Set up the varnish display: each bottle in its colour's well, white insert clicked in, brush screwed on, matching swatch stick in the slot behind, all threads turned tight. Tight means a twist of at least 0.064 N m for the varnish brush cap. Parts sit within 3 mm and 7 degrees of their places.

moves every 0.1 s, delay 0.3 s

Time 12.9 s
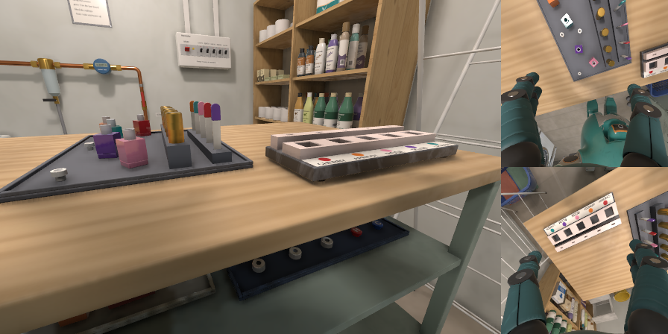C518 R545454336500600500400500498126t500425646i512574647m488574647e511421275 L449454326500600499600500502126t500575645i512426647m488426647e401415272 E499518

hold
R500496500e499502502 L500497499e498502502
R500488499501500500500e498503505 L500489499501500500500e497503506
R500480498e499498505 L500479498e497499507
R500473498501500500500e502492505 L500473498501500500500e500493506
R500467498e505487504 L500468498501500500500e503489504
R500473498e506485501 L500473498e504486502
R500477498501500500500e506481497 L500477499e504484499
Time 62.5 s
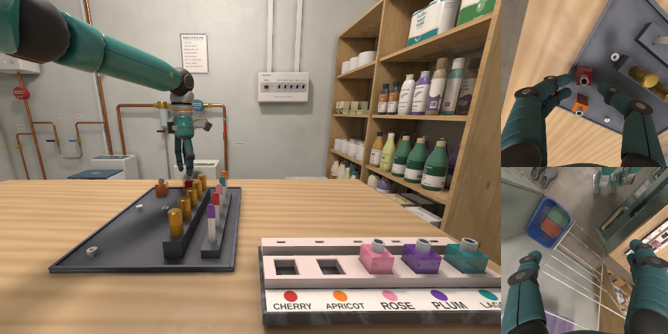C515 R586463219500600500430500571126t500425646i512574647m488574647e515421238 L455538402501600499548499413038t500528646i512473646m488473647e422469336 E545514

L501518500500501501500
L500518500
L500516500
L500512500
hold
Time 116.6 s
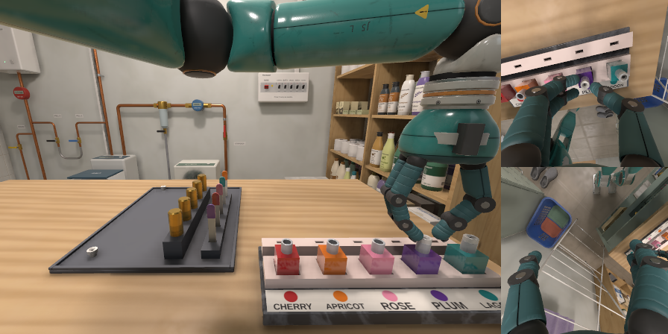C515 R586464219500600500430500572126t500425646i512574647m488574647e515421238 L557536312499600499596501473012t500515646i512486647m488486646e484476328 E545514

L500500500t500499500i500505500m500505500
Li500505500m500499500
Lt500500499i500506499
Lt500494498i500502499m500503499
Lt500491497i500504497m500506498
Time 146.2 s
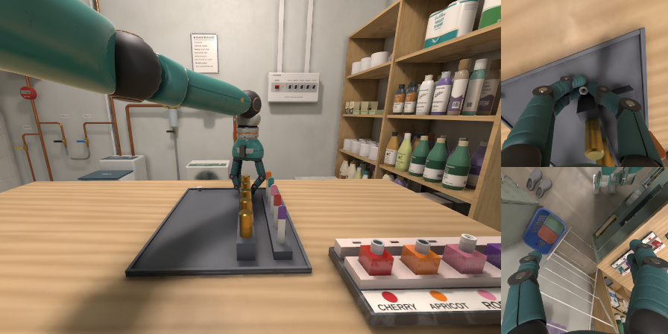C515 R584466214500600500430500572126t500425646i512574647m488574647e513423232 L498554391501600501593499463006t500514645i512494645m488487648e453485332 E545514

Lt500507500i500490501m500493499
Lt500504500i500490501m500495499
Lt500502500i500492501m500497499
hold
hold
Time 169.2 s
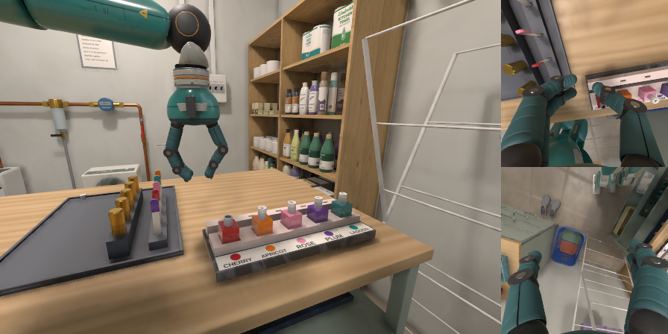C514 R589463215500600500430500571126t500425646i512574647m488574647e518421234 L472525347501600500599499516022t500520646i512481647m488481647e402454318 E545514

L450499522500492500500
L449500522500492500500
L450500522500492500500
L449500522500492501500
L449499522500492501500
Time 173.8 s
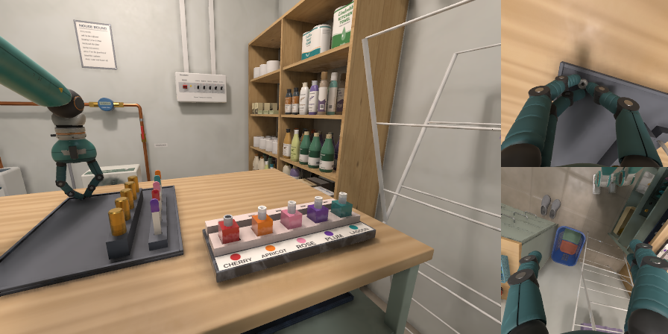C514 R589463215500600500430500571126t500425646i512574647m488574647e518421234 L390551383501600499581500558003t500511645i512486648m488494645e396461316 E545514

Lt500501500i500499500
Lt500502500i500498500m500498500
Lt500503500i500496500m500496500
Lt500504500i500496500m500495500
Lt500507500i500494499m500490501
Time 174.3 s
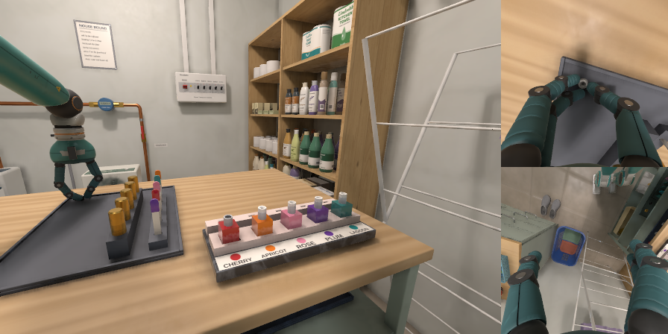C514 R589463215500600500430500571126t500425646i512574647m488574647e518421234 L390552382500600499581500558007t500513646i512485648m488493645e396460316 E545514

Li500497499m500490501
hold
Li500500499
hold
L500495501
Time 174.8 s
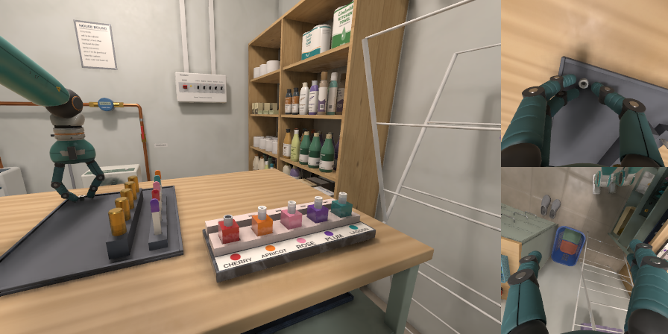C514 R589463215500600500430500571126t500425646i512574647m488574647e518421234 L390552382501600499581500558022t500520646i512480647m488483646e396460316 E545514

L499490501
L499488502
L499491503
L499494503
hold
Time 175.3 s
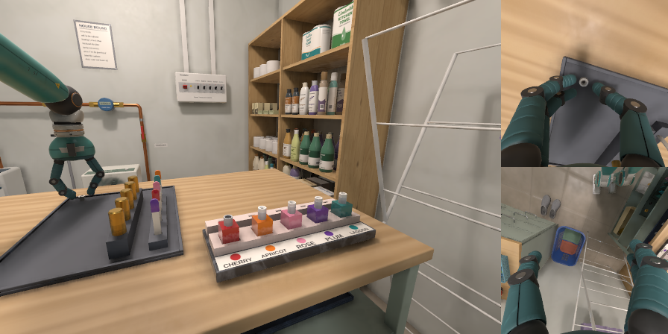C514 R589463215500600500430500571126t500425646i512574647m488574647e518421234 L390549383501600499581500558023t500520646i512480646m488481646e396459315 E545514

hold
hold
hold
L500501500
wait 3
L500504501
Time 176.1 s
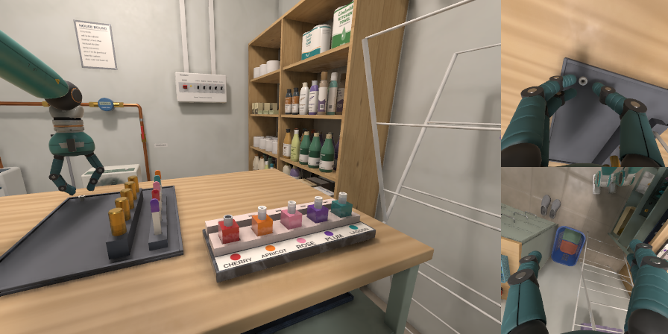C514 R589463215500600500430500571126t500425646i512574647m488574647e518421234 L390547383501600499581500558023t500520646i512480646m488481646e396459315 E545514

L500509501501500500500
L500511500
L500510500
L500506500
hold
hold
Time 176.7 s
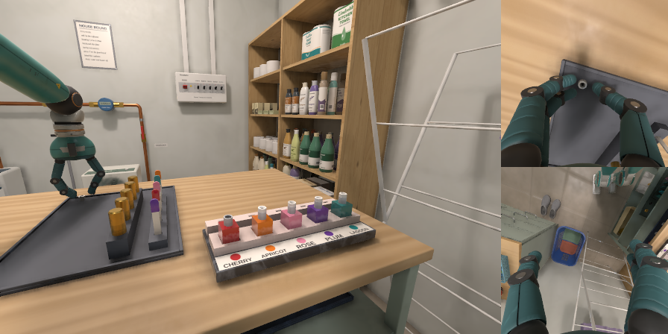C514 R589463215500600500430500571126t500425646i512574647m488574647e518421234 L390551384501600500581500558023t500520646i512480646m488481646e396461316 E545514

L500500500t500495499i500504500m500504500
Lt500494499
Lt500494500i500505500m500504500
Lt500495500i500505500m500504500
Lt500496500i500505500m500504500
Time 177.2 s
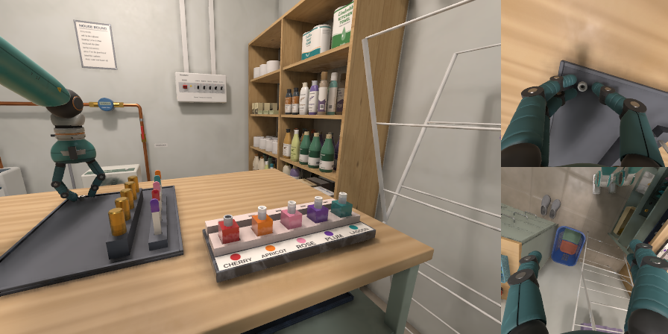C514 R589463215500600500430500571126t500425646i512574647m488574647e518421234 L390552384501600500581500558017t500517645i512482646m488483646e396462316 E545514

Lt500495500i500505500m500504500
Lt500495500i500505500m500505500
Lt500501500i500505500m500499500
Lt500499500i500501500m500501500
Lt500495498i500502499m500503499
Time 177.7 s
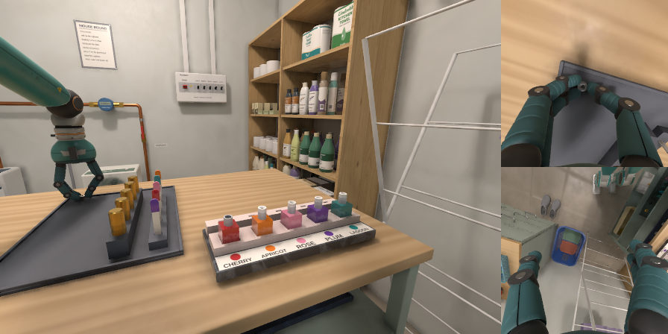C514 R589463215500600500430500571126t500425646i512574647m488574647e518421234 L390552384501600500581500558006t500511646i512489647m488487647e396462316 E545514

L500499500i500501499m500504499
L500494500
L500488500i500502499
L500482500
L500480500
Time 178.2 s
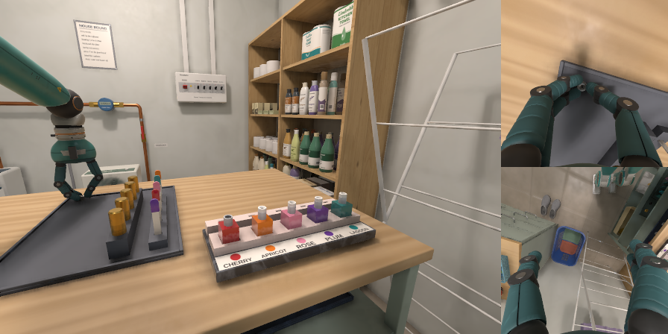C514 R589464215500600500430500571126t500425646i512574647m488574647e518421234 L390550384501600500581500558005t500510646i512489647m488487647e396461316 E545514

L500481500
L501484500
L500491500
L500497500
hold
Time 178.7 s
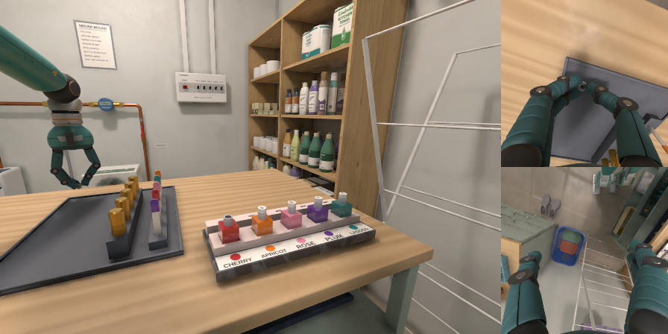C514 R589463215500600500430500571126t500425646i512574647m488574647e518421234 L390541384501600500581500558005t500510646i512490647m488488647e395456314 E545514

hold
L500489500
L502476498
L509468494
L519468490
L531475484
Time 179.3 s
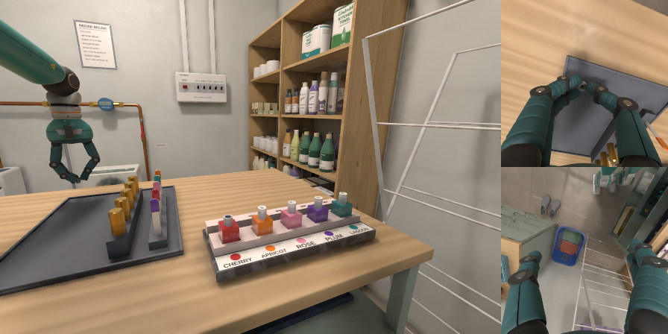C514 R589463215500600500430500571126t500425646i512574647m488574647e518421234 L390536383500600500581500558005t500510646i512490647m488488647e394453312 E545514

L541486480
L546495477
L548499475
L548500474
L549500474e498497496
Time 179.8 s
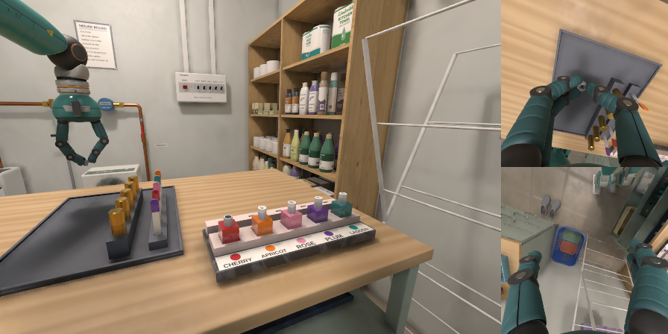C514 R589464215500600500430500571126t500425646i512574647m488574647e518421234 L410525373500600500581500558005t500510646i512490647m488488647e392442305 E545514

L549500474i500503499m500505498
L549500474
L549501474499499499500
L549501475m500504499
L549501474
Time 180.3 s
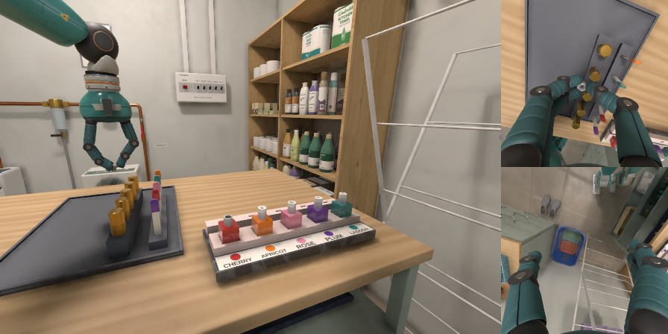C514 R589464215500600500430500571126t500425646i512574647m488574647e518421234 L433525360499600500581501558004t500510646i512490647m488488647e392440303 E545514

L549501474
L549500474
L549500474t500495498
L549501474
L550501474
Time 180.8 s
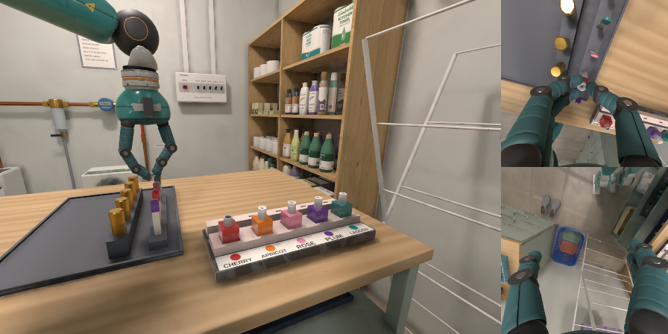C514 R589464215500600500430500571126t500425646i512574647m488574647e518421234 L462525344499600499581501559004t500510646i512490646m488488647e396448311 E545514

L549500474e532529527
L548501474499500499500e535525524
L542507478
L533514482
L519519489
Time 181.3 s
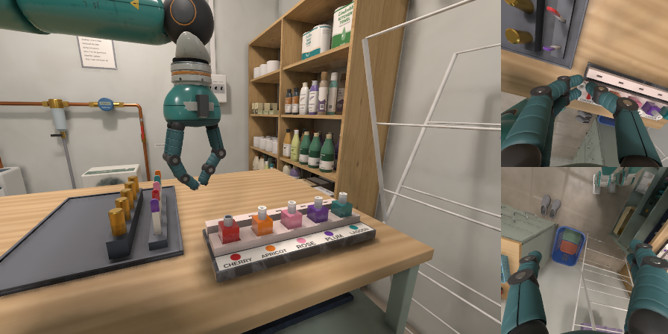C514 R589463215500600500430500571126t500425646i512574647m488574647e518421234 L487525330500600499581501558004t500510646i512490646m488488647e411463325 E545514

L507517496
L501511499
hold
hold
hold
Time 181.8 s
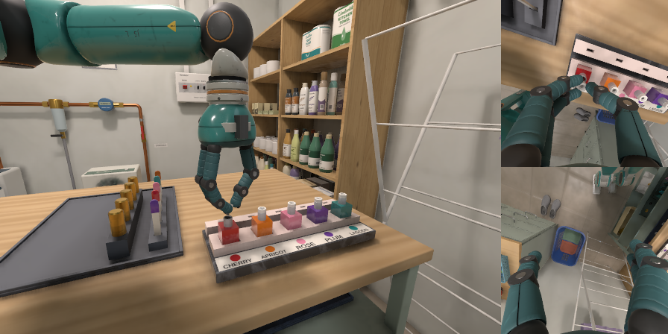C514 R589464215500600500430500571126t500425646i512574647m488574647e518421234 L494533326500600499581501558004t500510646i512490646m488488647e419472329 E545514

L500504500501500500500
L500508500
L500510500501500500500
L500508500
L499506499
Lt500496499m500503499
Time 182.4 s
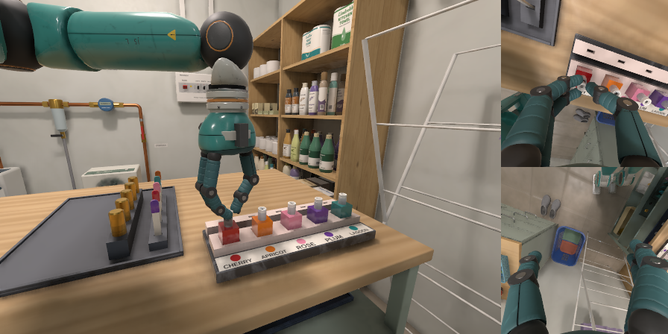C514 R589464215500600500430500571126t500425646i512574647m488574647e518421234 L494536327500600500581500559004t500510646i512490647m488488647e419473330 E545514

L500502500
Lt500496498
Lt500497498i500502499
Lt500499500i500501500m500501500
Lt500501500i500499500m500499500
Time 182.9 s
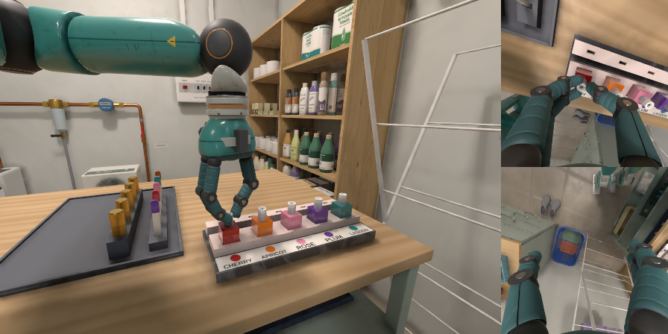C514 R589464215500600500430500571126t500425646i512574647m488574647e518421234 L494536327500600500581500559004t500510646i512490646m488488647e419473330 E545514

Lt500502500i500498500m500498500
Lt500504500i500496500m500496500
Lt500504500i500495500m500495500
hold
Lt500503500i500498500m500499500
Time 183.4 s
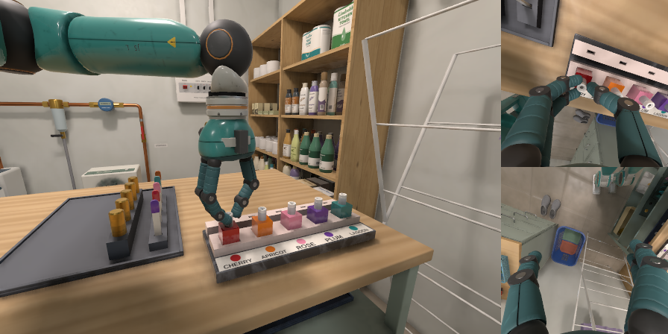C514 R589464215500600500430500571126t500425646i512574647m488574647e518421234 L494537327500600500581500559009t500513646i512487646m488486647e419473330 E545514

L500498500
L500494500
L499490499m500501500
L496490497
L494493497
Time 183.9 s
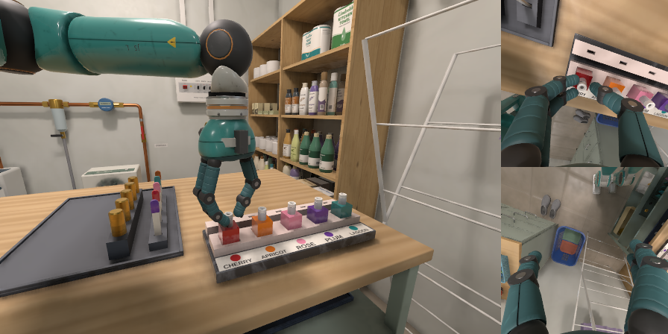C514 R589464215500600500430500571126t500425646i512574647m488574647e518421234 L494535326500600500581500558015t500517646i512485646m488484647e419473330 E545514

L495496498
hold
hold
L500501500t500495500i500504500m500505500
hold
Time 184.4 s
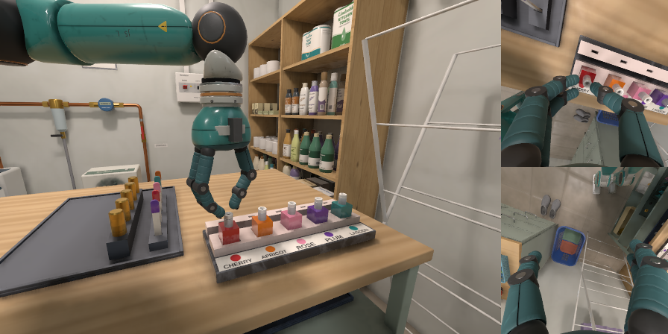C514 R589464215500600500430500571126t500425646i512574647m488574647e518421234 L492533325500600500581500558015t500517646i512485646m488484647e417471329 E545514

Lt500495500i500504500m500506500
Lt500495500i500505500m500506500
Lt500495500m500506500
Lt500495500i500505500m500506500
Lt500496500i500505500
L500504500t500499499i500501500m500502499
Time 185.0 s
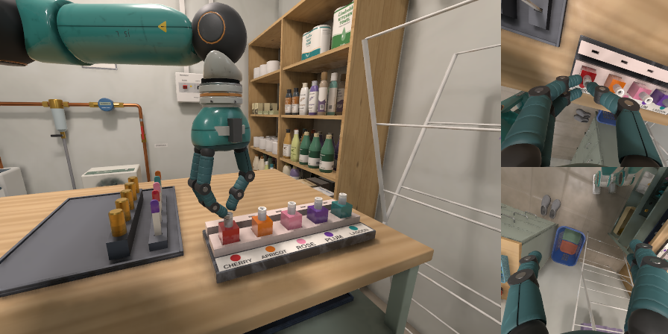C514 R589464215500600500430500571126t500425646i512574647m488574647e518421234 L492533325500600500581500558003t500510646i512490646m488491647e417471329 E545514

L501508500t500496498i500503499m500504498
L501509501t500492497i500505498m500506497
L501511501t500491497i500507497m500508497
Lt500492497m500508497
hold
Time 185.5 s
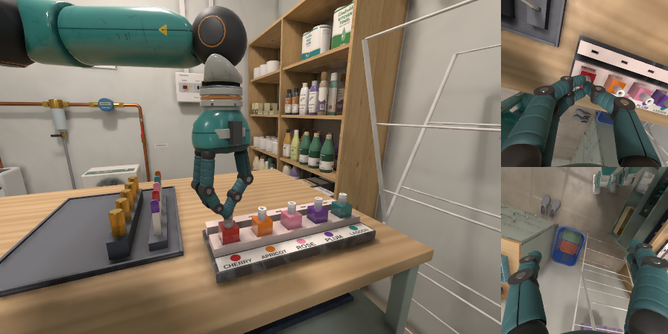C514 R589464215500600500430500571126t500425646i512574647m488574647e518421234 L493534326500600501581499559000t500505644i512494646m488496646e418471329 E545514

L498509499
hold
Lt500495498
L498503499
L498498499t500496499i500505498m500508497
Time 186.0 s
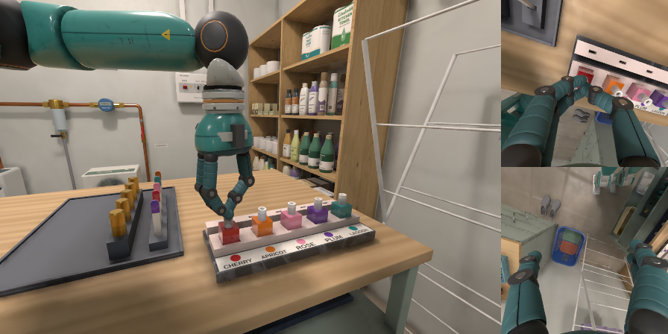C514 R589464215500600500430500571126t500425646i512574647m488574647e518421234 L493535326501600501581499558000t500501643i512495646m488495647e418472329 E545514

L498497499t500501500i500501499m500503498
Lt500508501i500494500m500494499
Lt500514502i500489501m500488500
Lt500513502
hold
hold
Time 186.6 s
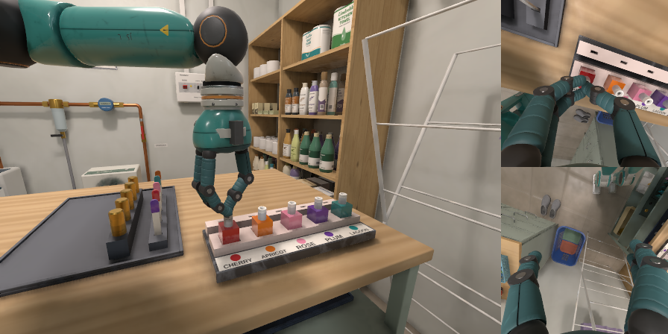C514 R589464215500600500430500571126t500425646i512574647m488574647e518421234 L493533326500600500581500558000t500509644i512491646m488492646e418471329 E545514

hold
L501501500m500499500
L502505501
L504509503
L503508503
hold
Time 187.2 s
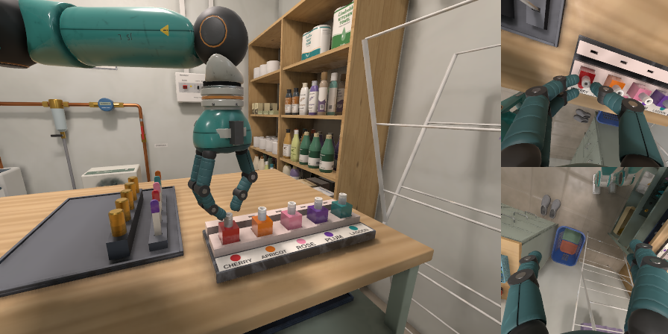C514 R589464215500600500430500571126t500425646i512574647m488574647e518421234 L493534326500600500581500558016t500517646i512484647m488484647e418472329 E545514

hold
Lt500495500i500505500m500504500
Lt500494500i500506500m500505500
Lm500505500
Lt500494500i500506500m500505500
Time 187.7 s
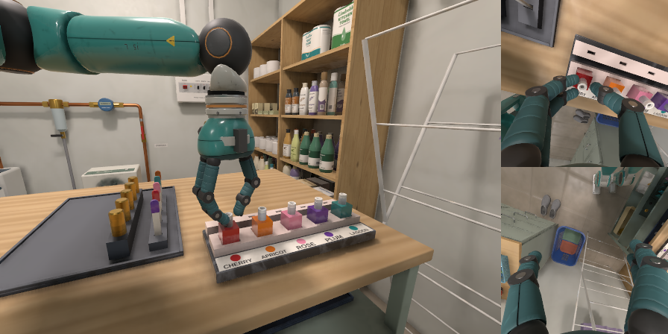C514 R589464215500600500430500571126t500425646i512574647m488574647e518421234 L494536327500600500581500558015t500516646i512485647m488484647e419473329 E545514

Lt500499500i500506500m500501500
Lt500498499i500502499m500502499
Lt500495497i500504498m500505498
Lt500492496i500504497m500506497
L500499500t500493497m500505498
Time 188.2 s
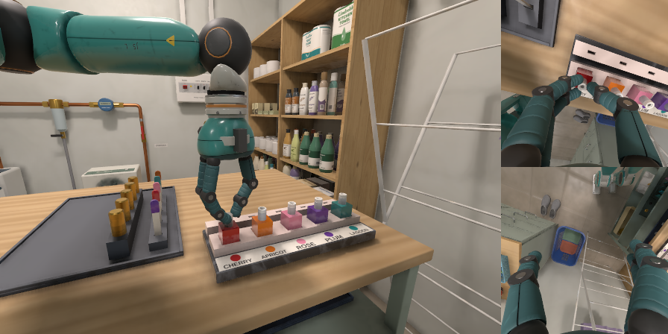C514 R589464215500600500430500571126t500425646i512574647m488574647e518421234 L494536327500600500581500558006t500512646i512491648m488488647e419473329 E545514

L500495499
L501492499
L501494499
L500498500
hold
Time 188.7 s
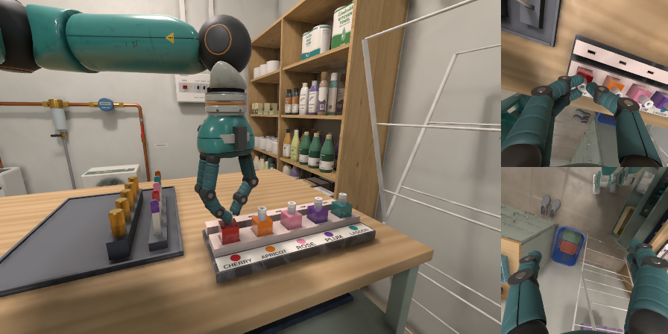C514 R589464215500600500430500571126t500425646i512574647m488574647e518421234 L494534326500600500581500558004t500511645i512491646m488489646e419472329 E545514

Lt500493498
Li500505498m500505498
L500504500
L499509501t500495498i500504499m500504499
Lt500498499i500501499m500501499
L500502500t500501500i500499500m500499500
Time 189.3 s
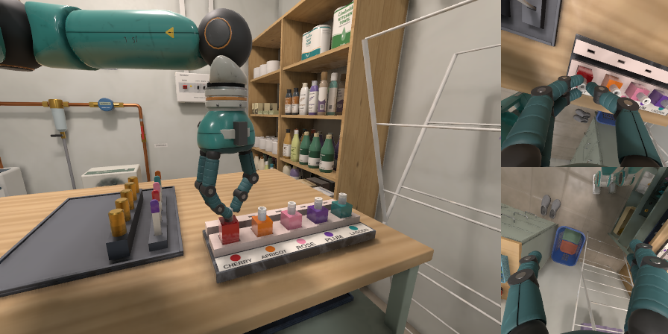C514 R589464215500600500430500571126t500425646i512574647m488574647e518421234 L494534326500600500581500558004t500511646i512491646m488489646e419472329 E545514

Lt500502500i500498500m500498500
Lt500503500i500497500m500497500
Lt500504500i500496500m500496500
Lt500507500i500493500m500494500
Lt500505500m500496500
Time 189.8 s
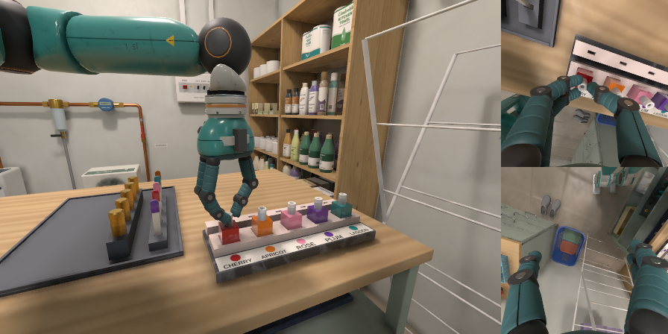C514 R589464215500600500430500571126t500425646i512574647m488574647e518421234 L494536326500600500581500559008t500513646i512489647m488487647e419473329 E545514

Lm500498500
hold
hold
hold
L496490500t500505500i500495500m500495500
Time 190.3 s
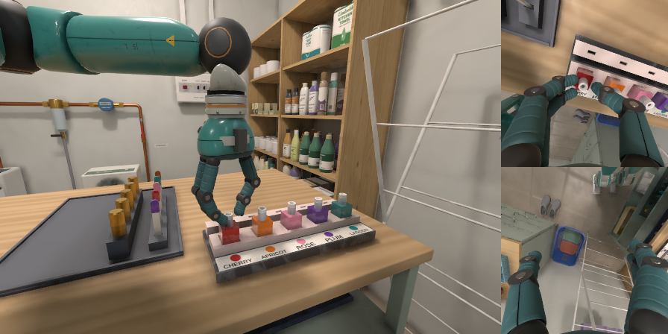C514 R589464215500600500430500571126t500425646i512574647m488574647e518421234 L494536326500600500581500558020t500519646i512482647m488482647e419473329 E545514

L489481501
L473482503m500495500
L458489503
L448493503i500499500
L446494503
L447494503
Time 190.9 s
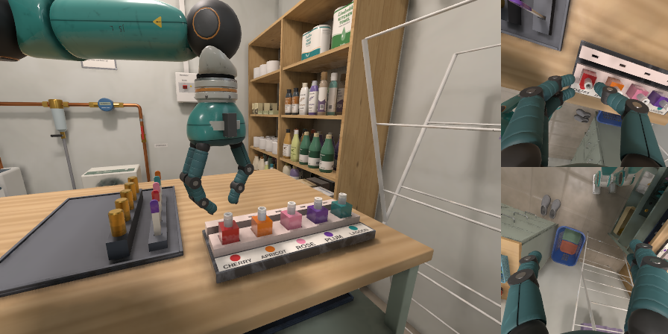C514 R589464215500600500430500571126t500425646i512574647m488574647e518421234 L486530327500600500581500558029t500524646i512477647m488477647e408464324 E545514

L447494504
L450497504499501500500
L455501503e488469464
L471509502
L487514501
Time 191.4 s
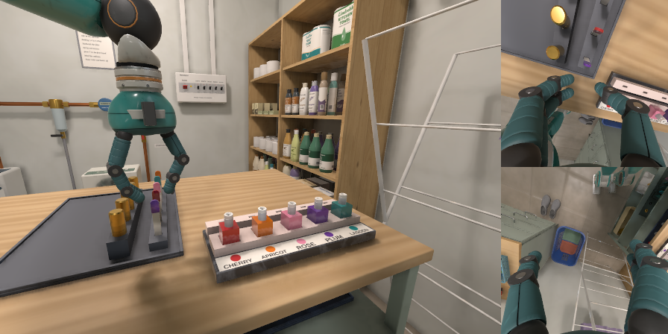C514 R589464215500600500430500571126t500425646i512574647m488574647e518421234 L458527329500600500581500559030t500524646i512477647m488476647e392438302 E545514

L496511501
hold
hold
hold
L499509499
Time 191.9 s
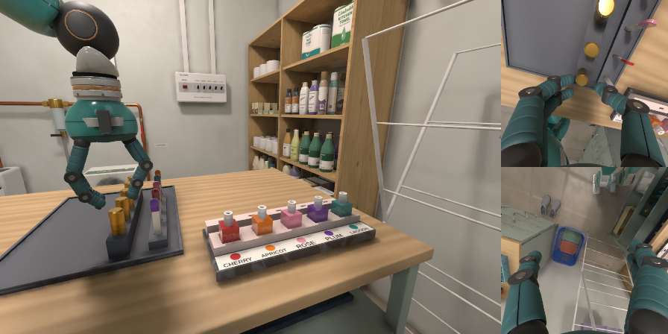C514 R589463215500600500430500571126t500425646i512574647m488574647e518420234 L447531330501600499581500558030t500524646i512477647m488476647e391435298 E545514

L498518498500500501500
L498521498
L499517499
L500509500
hold
